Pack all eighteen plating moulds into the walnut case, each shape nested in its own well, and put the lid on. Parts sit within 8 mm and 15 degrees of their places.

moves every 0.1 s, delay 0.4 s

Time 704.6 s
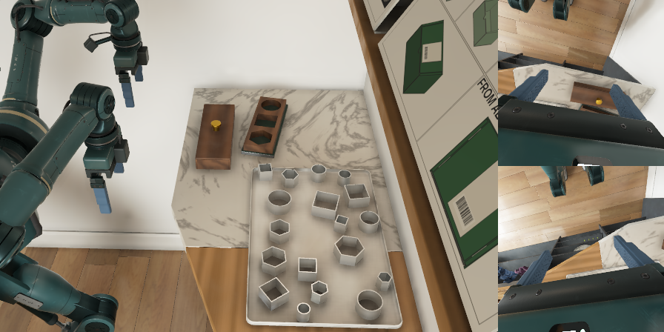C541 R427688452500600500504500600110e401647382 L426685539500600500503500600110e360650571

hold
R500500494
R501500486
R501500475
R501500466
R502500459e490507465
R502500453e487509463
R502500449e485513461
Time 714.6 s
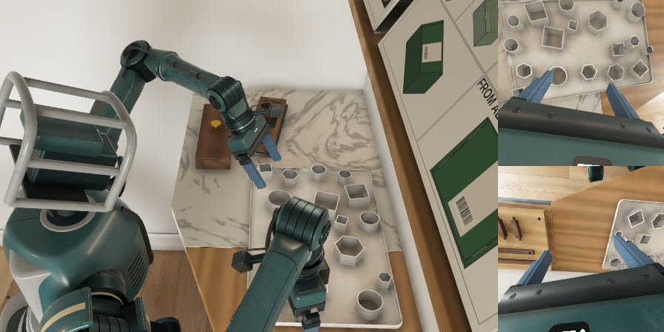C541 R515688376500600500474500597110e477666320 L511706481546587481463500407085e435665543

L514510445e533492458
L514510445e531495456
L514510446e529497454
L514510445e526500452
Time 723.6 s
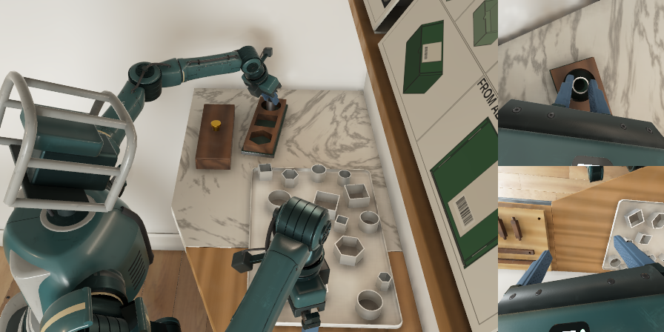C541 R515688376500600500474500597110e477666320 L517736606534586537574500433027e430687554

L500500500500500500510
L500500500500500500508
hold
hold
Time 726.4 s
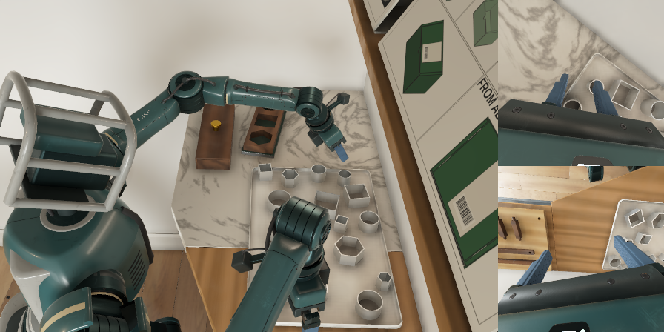C541 R515688376500600500474500597110e477666320 L562729527546587518534501406044e463681527

hold
hold
L500500500
L499503500
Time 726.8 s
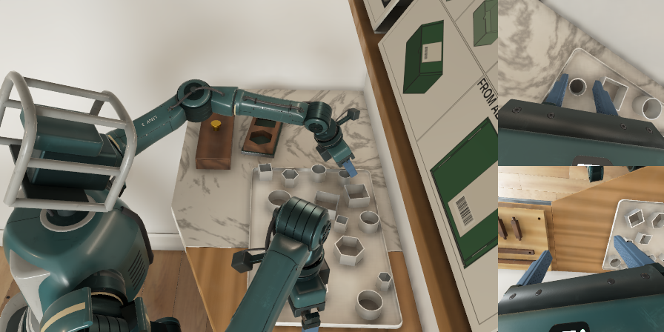C541 R515688376500600500474500597110e477666320 L566734522547587515531500405044e465683525

L496509501
L495513502501500499500
L498512501
L499508500500500500500
L500503500
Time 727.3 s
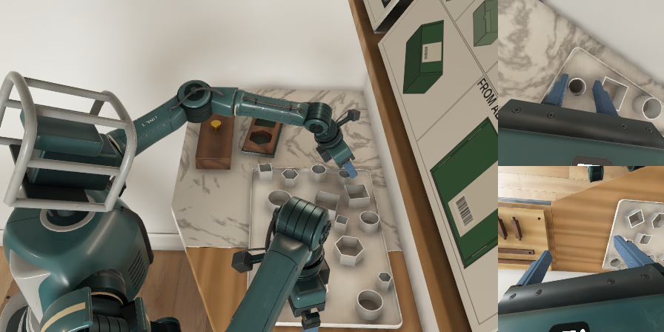C541 R515688376500600500474500597110e477666320 L565735521547587515531500405044e465683526

hold
hold
L500500500500500500481
hold
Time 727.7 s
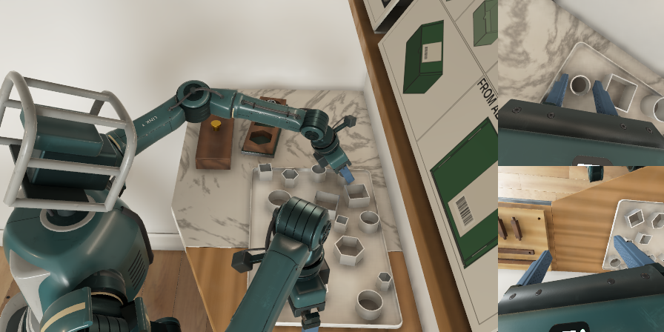C541 R515688376500600500474500597110e477666320 L564740522548586516531500405044e464685527

hold
hold
hold
hold
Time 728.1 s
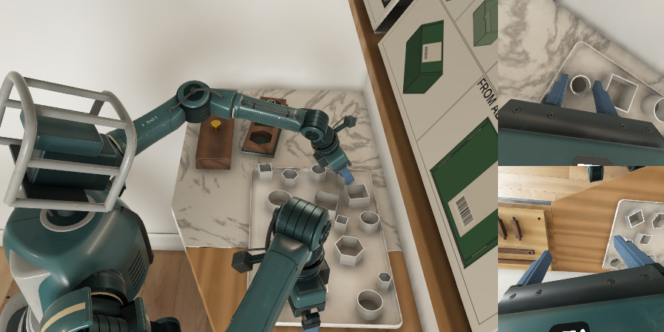C541 R515688376500600500474500597110e477666320 L564739522548586516531500405036e464685527

L500492500
L500478500
L499463503
L496455508500499500500e495479497
L489461519500496500500
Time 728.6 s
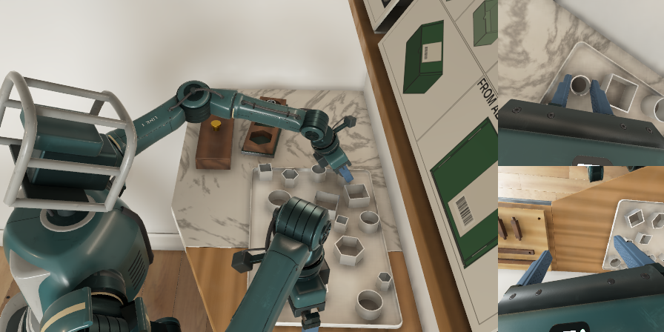C541 R515688376500600500474500597110e477666320 L564739522548587516531500405033e464684527

L480477534500493500500
L474492545500492500500
L472498549500492500500
L472500548500491501500e475499522
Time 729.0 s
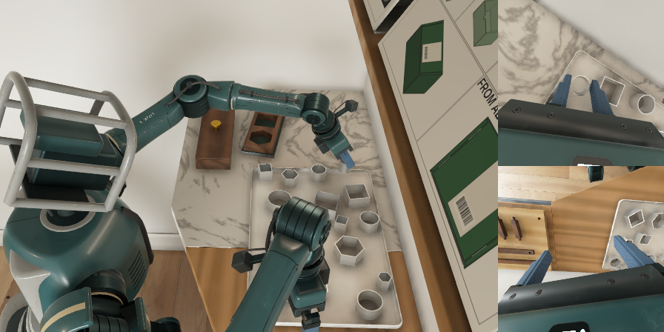C541 R515688376500600500474500597110e477666320 L563723525548586516532500405033e461677527

L472501548500491501500e476499519
L472500548500492500500e477500518
L472500549500491500500
L472500549500491500500
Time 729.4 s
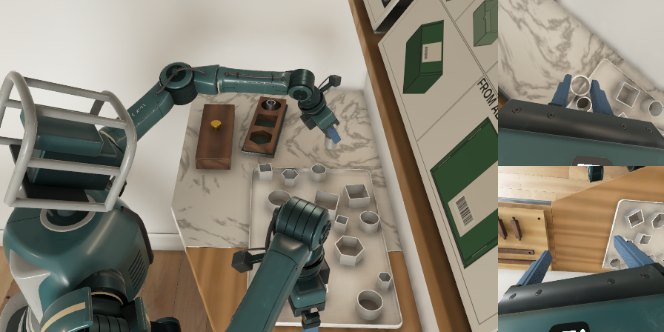C541 R515688376500600500474500597110e477666320 L552719544545586522543500410033e451676538

L472500548500491500500
L473500547500491500500e482502510
L473500545501492500500
L475500542501493500500
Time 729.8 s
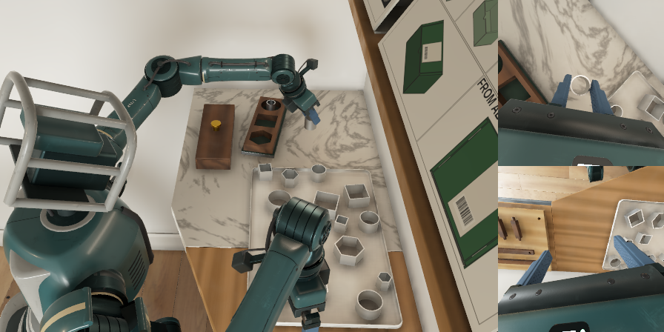C541 R514688376500600500474500597110e477666320 L540719565542586528555500417033e441677546

L477500539500493501500
L480501535500493501500
L482501531500494500500
L484504527500495500500
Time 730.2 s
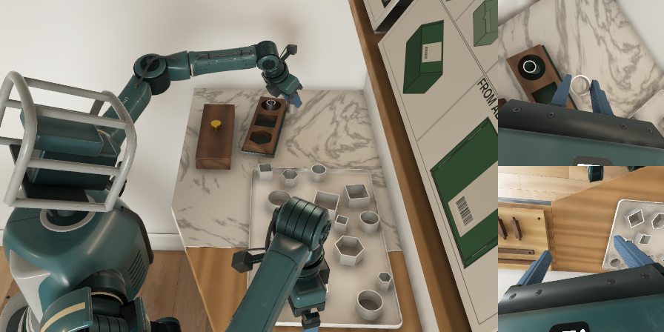C541 R515688376500600500474500597110e477666320 L528720585538586533565500424033e434679550

L488509522501496500500
L492512515501497500500
L495514509e497503502
L497513504e497501501
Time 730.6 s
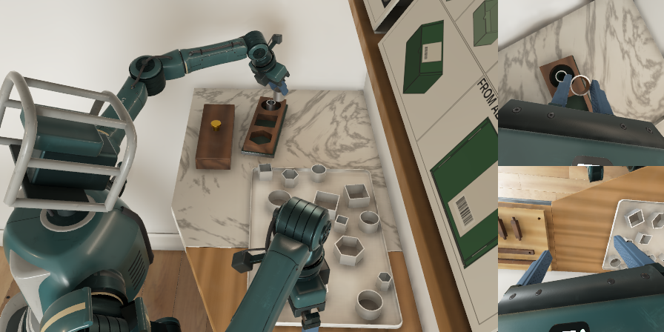C541 R515688376500600500474500597110e477666320 L520720600535587536572500430033e432682552

L499509502
L500505500
L500502500
L500501500
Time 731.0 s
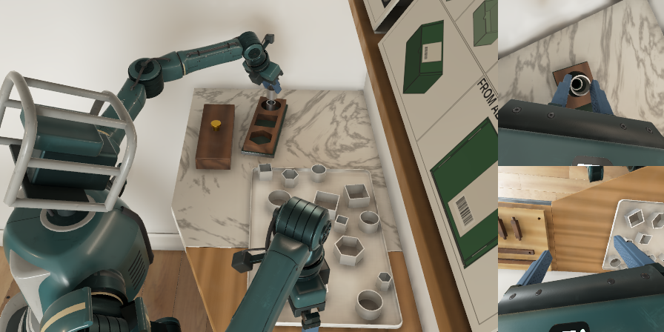C541 R515688376500600500474500597110e477666320 L517725606533586538574501433033e431683553

hold
hold
hold
L500501500
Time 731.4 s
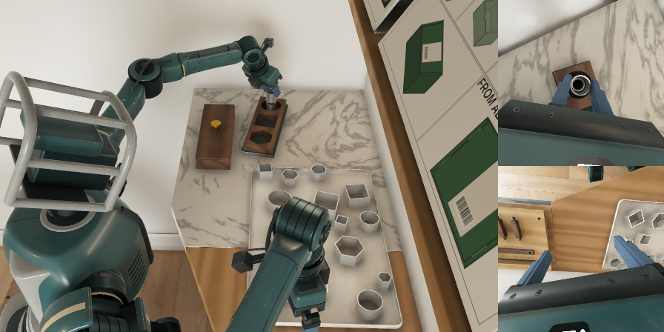C541 R515688376500600500474500597110e477666320 L517727606533586538574501433033e430684553

L500503500
L500505500
L500505500
L500504500
L500503500
L500503500
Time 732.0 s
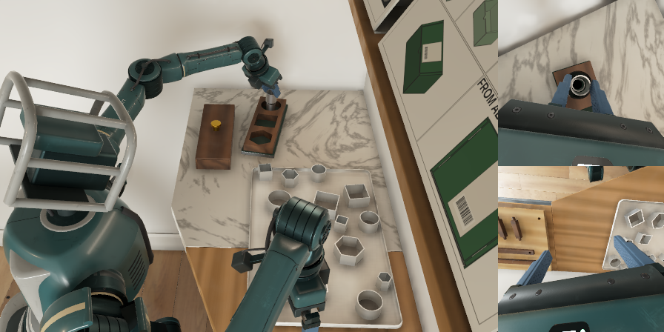C541 R515688376500600500474500597110e477666320 L517728606533586538574501433033e430684553

L500502500
L500503500
L500504499
L500505499
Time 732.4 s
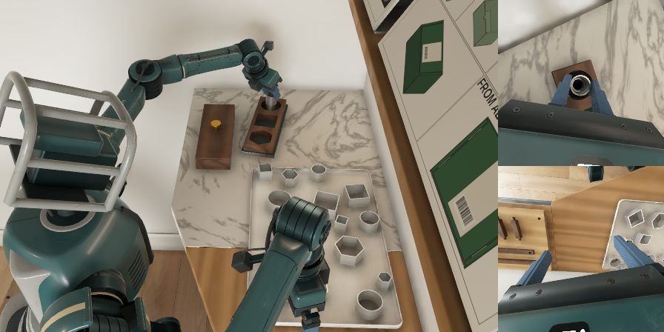C541 R515688376500600500474500597110e477666320 L517730606533586538574501433033e430685554

L500505500
L500506500
L500506500
L500506500
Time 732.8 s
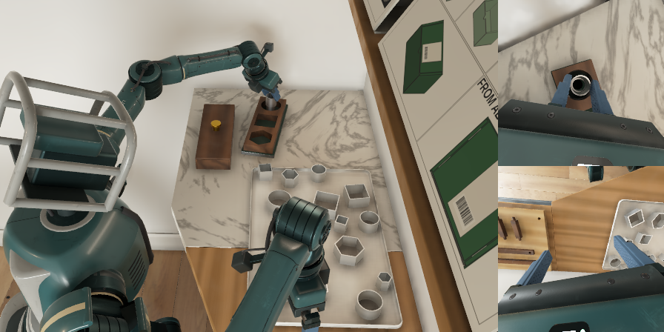C541 R515688376500600500474500597110e477666320 L517732606533586538574501433033e430685554

L500505500
L500505500
L500505500
L500506500
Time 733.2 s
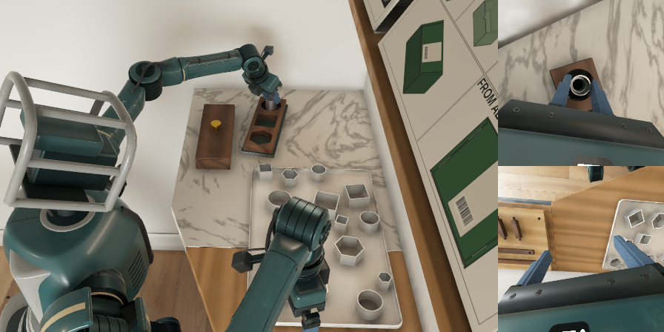C541 R515688376500600500474500597110e477666320 L517734606533586538574501433033e430686554

L500505500
L500503500
hold
hold
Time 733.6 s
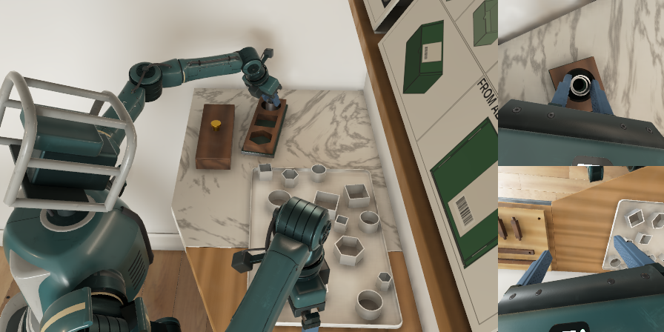C541 R515688376500600500474500597110e477666320 L517736606533586538574501433033e430687554

L500500500499499500510
L500500500499499500506
L500500500500500500500
hold
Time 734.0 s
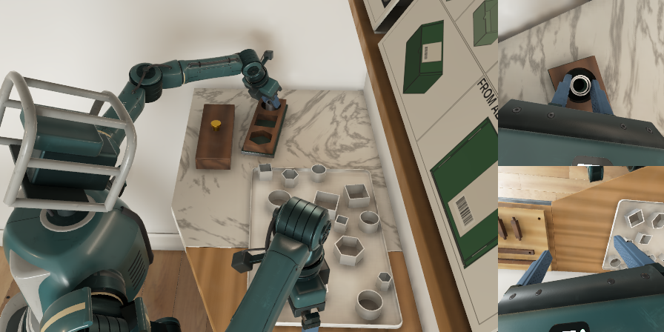C541 R515688376500600500474500597110e477666320 L517737606533586538574501433033e430688554

L500495500
L500485500
L503477493500501500511
L510480476500505500500
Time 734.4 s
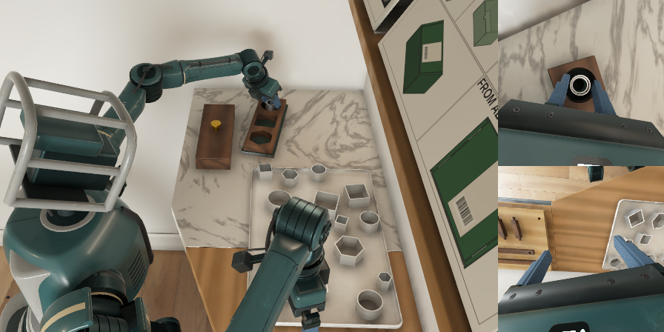C541 R515688376500600500474500597110e477666320 L517738606533587537574500433039e430688554

L517486460500508500500e498487497
L520494451500509500500
L521498447500510500500
L521501446499510500500
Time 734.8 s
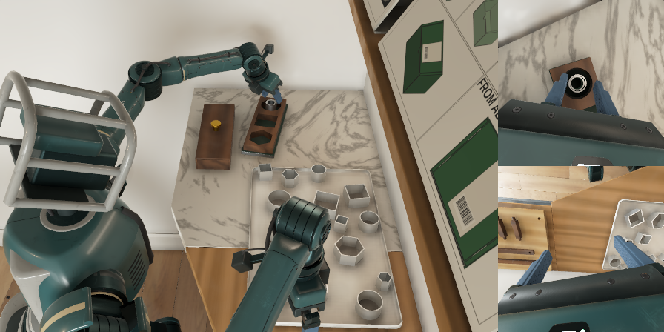C541 R514688376500600500474500597110e477666320 L519730602534587536572500431050e430685554

L521500446499510500500e509493494
L521500446499511500500e513491492
L521500446500511500500
L521501446500510500500
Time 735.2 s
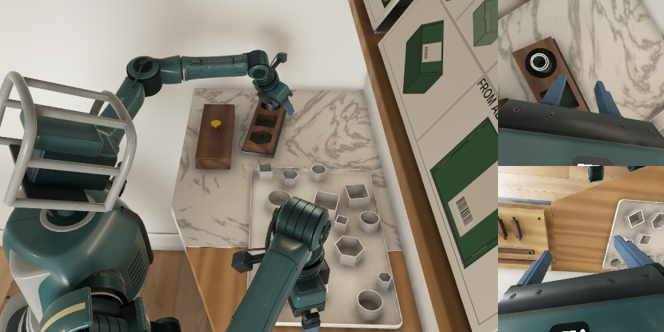C541 R515688376500600500474500597110e477666320 L527728580539586531562500421050e431682552

L521501446499510500500
L521500447499510500500e521495487
L521501448500510500500e521494485
L519504453500509500500e519498486
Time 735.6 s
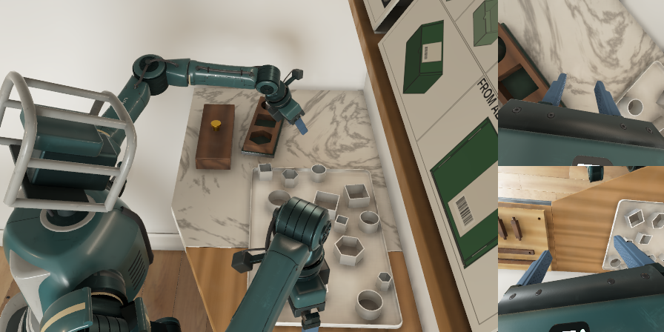C541 R515688376500600500474500597110e477666320 L536729556544586525549500413050e437679549

L515509463499507500500e517501488
L509514478499505500500
L504515489
L501508496
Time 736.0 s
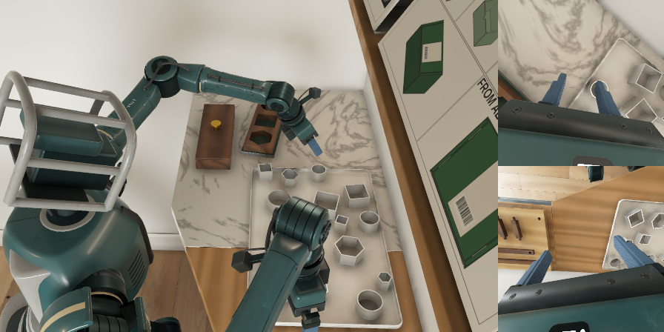C541 R515688376500600500474500597110e477666320 L545729533547587518536500407050e446677542

L500502499
hold
hold
hold
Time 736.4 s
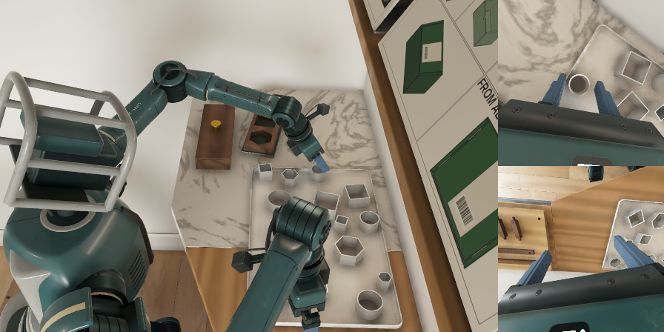C541 R515688376500600500474500597110e477666320 L547734527547587515531499405050e450678540

L500506501
L501511501501501500500
L500512501
L500508500
L500505500
hold
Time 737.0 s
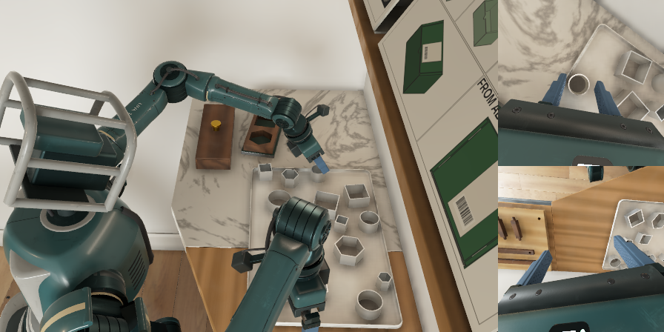C541 R514688376500600500474500597110e477666320 L547736527547587515531500405050e450680541

hold
L500499500500500500481
hold
L500500500
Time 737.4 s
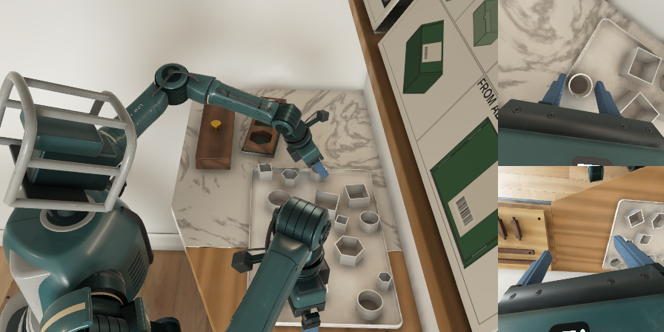C541 R515688376500600500474500597110e477666320 L547739527548587516531500405050e450681541

hold
L500498500
L500486500
L500470501
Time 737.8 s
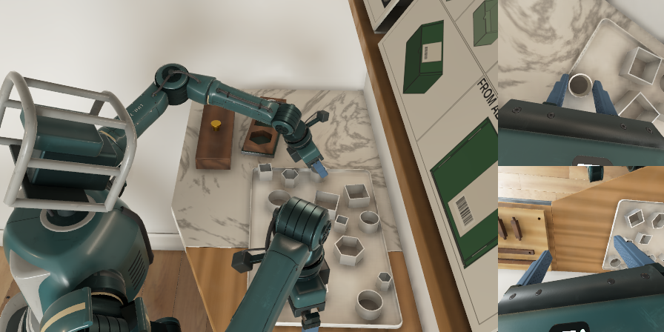C541 R515688376500600500474500597110e477666320 L547739527547587516531500405041e450680541

L498458506500499500500e494484498
L495456514500497500500e491482499
L488469530500494500500e485489506
L482486544500491500500e480497512
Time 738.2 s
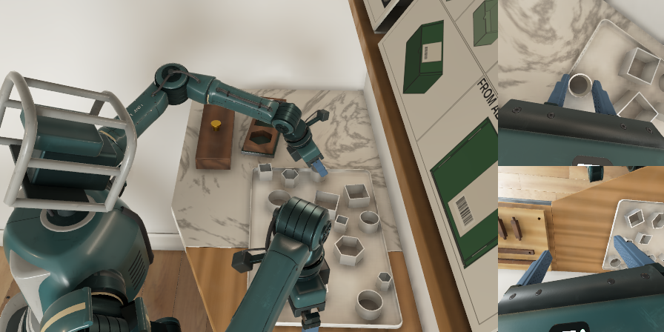C541 R515688376500600500474500597110e477666320 L547735527547587515531500405040e449679541

L480497551500490500500
L480499552500490500500
L480500552501490500500
L479500552501490500500e483504510
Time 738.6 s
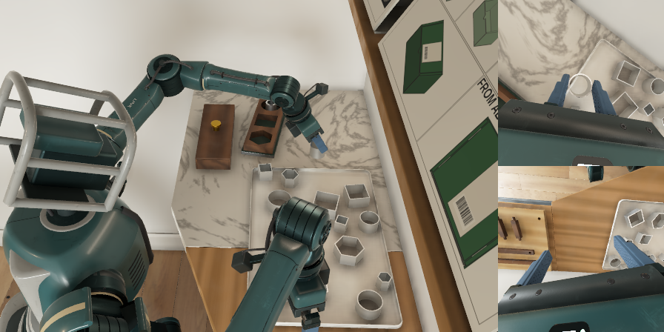C541 R515688376500600500474500597110e477666320 L544720536547587518537500407040e443674543

L479500553500490500500e484504509
L479499552500490500500e487505508
L480501550500490500500e490505506
L481501547501491500500e494505505
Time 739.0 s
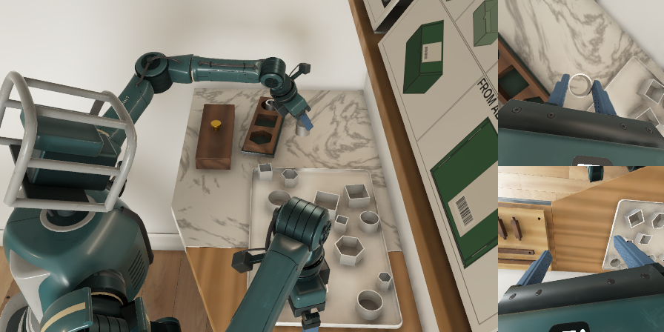C541 R515688376500600500474500597110e477666320 L535719559543586525550500413040e435676549

L483499544501492500500e495504503
L484500540500492500500
L486501536500493500500
L487502532501494500500
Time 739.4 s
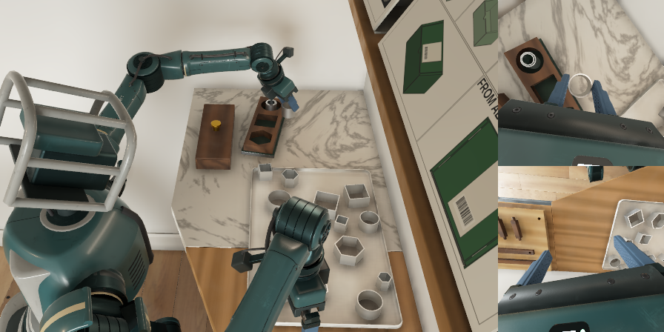C541 R515688376500600500474500597110e477666320 L526720581539587531562500422040e431679552

L490506525501495500500
L492511520500496500500
L495513513500497500500
L497514507
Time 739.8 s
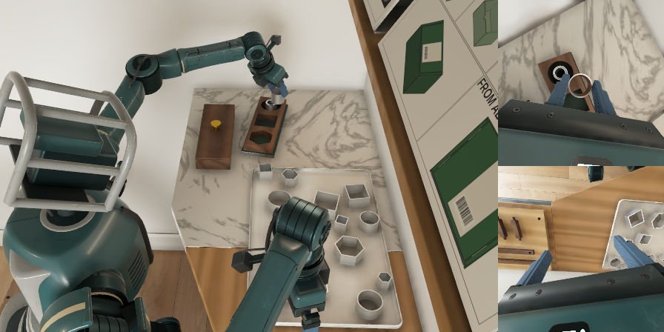C541 R515688376500600500474500597110e477666320 L520720598535587535570500429040e430681552

L499511503
L500508501
L500504500
hold
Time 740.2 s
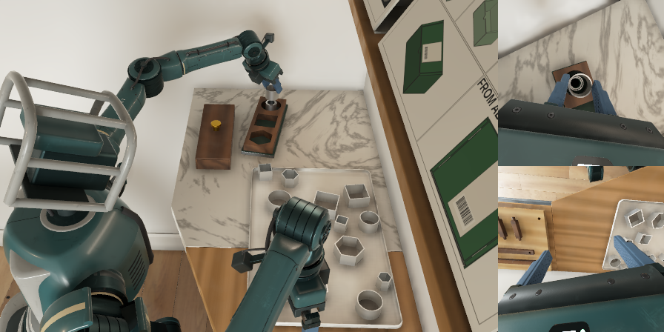C541 R515688376500600500474500597110e477666320 L517724606533587537574500433040e431684553

hold
hold
L500501500
L500502500
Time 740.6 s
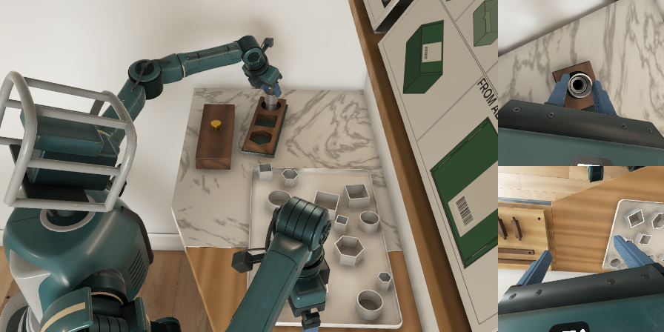C541 R515688376500600500474500597110e477666320 L517727606533587537574500433040e430685554

L500503500
L500504500
L500504500
L500503500
L500503500
L500503500
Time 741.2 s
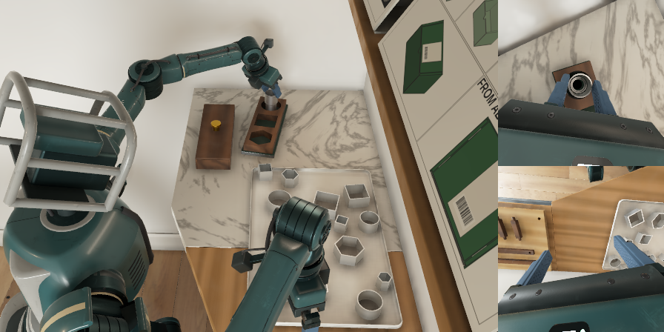C541 R515688376500600500474500597110e477666320 L517728606533587537574500433040e430685554

L500503500
L500504499
L500505499e500498500
L500505500
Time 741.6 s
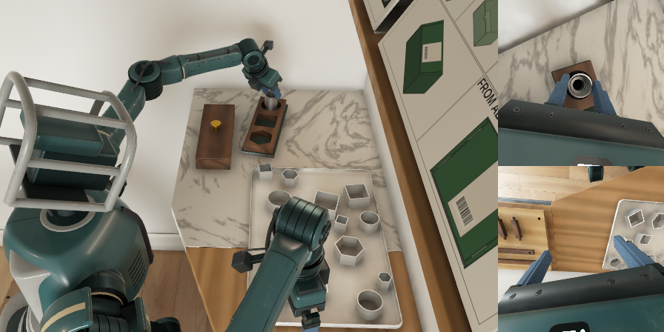C541 R515688376500600500474500597110e477666320 L517730606533587537574500433040e430686554

L500505500
L500507500
L500506500
L500505500
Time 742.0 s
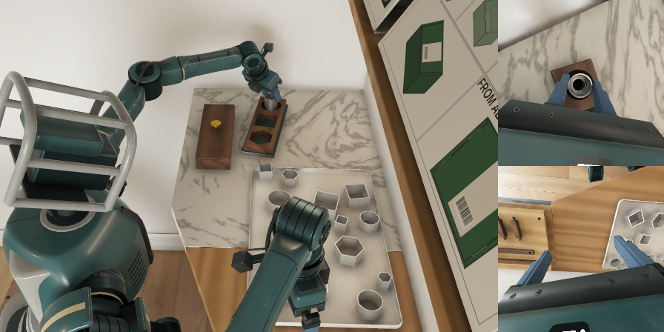C541 R515688376500600500474500597110e477666320 L517732606533587537574500433040e430685554

L500505500
L500506500
L500506500
L500504500
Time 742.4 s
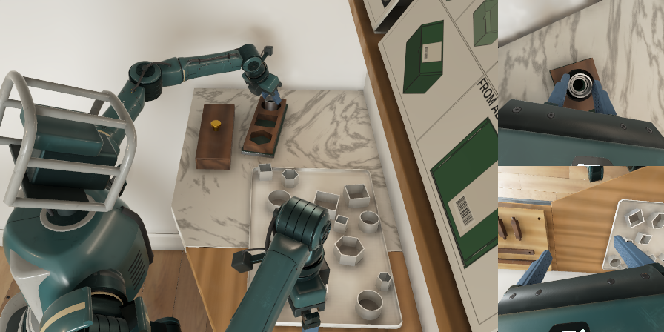C541 R515688376500600500474500597110e477666320 L517734606533587537574500433040e430686554

hold
hold
L500500500500500500510
L500500500500500500506
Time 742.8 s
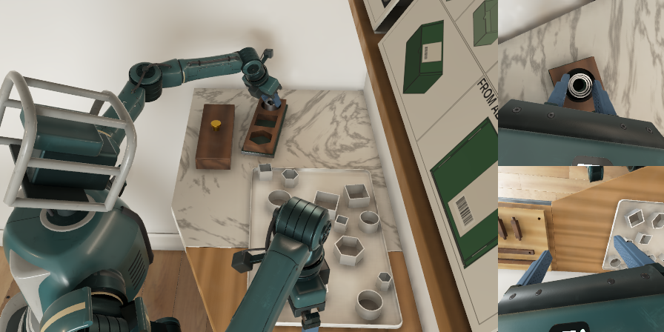C541 R515688376500600500474500597110e477666320 L517737606533586537574500433040e430687554

hold
hold
hold
L500491500
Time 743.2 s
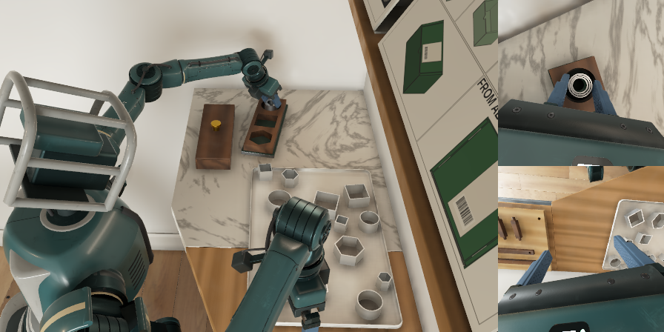C541 R515688376500600500474500597110e477666320 L517737606534586537574500433046e430687554

L500480499500500500511
L506478487500502499500
L514484471500504499500
L520491459501506499500e501490497
L522496453501508499500e503489496
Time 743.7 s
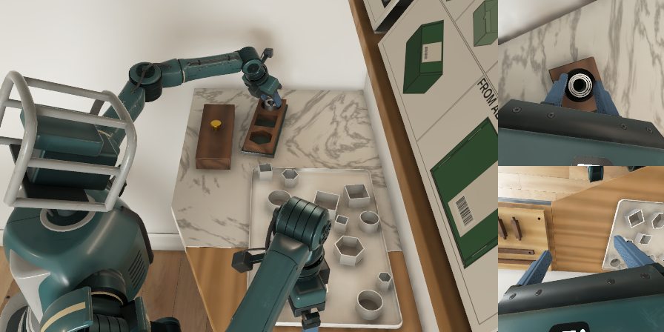C541 R515688376500600500474500597110e477666320 L517733606534586537574500433050e430686554

L523500450500508499500
L523500450500508499500
L523500451500508499500
L523500451501508498500
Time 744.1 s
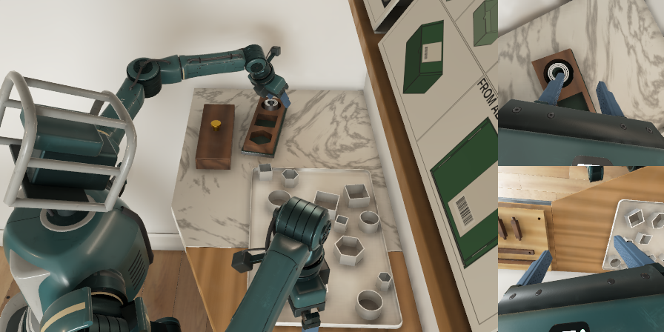C541 R515688376500600500474500597110e477666320 L524728590538585535568500427057e430682553

L523501451501508498500e515493491
L523500451500508499500e517492489
L523499450500508499500e519493487
L523500451500508499500e520495486
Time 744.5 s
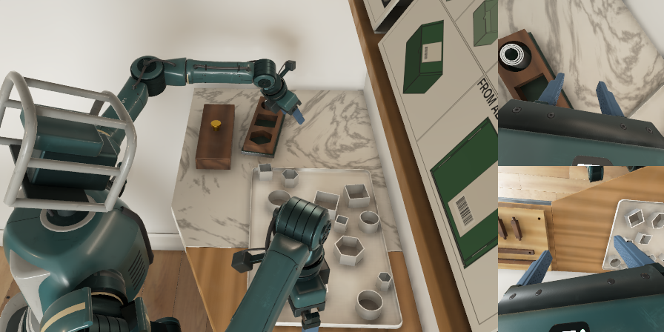C541 R515688376500600500474500597110e477666320 L534728569544584531559499419057e435680551

L523500451501508498500e521496485
L523500451501508498500e522497484
L522500451500508499500e522497482
L522500452500508499500e523497480
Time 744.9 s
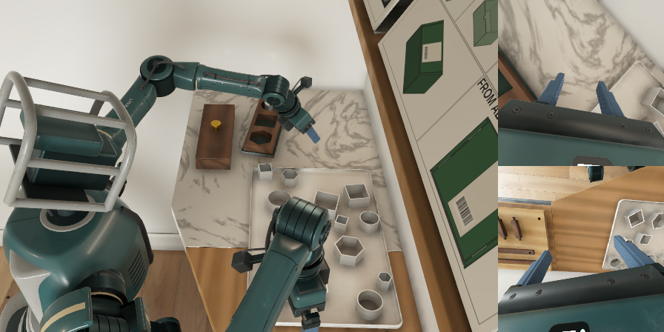C541 R515688376500600500474500597110e477666320 L544728547549583526549499413057e443677545

L523500451501508498500e524499478
L523499451501508498500e524500476
L523499451500508499500e522501475
L523500451500508499500e522502473
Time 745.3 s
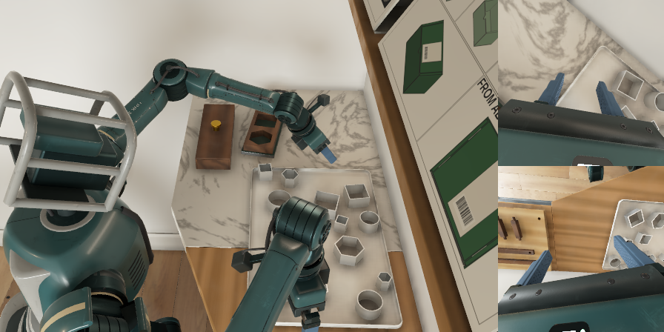C541 R515688376500600500474500597110e477666320 L553728526553582521538499408057e453676537

L523500452501508498500e522503471
L522500451501508498500e522505469
L520502455501507498500e520507470
L518506461500506498500e517509473
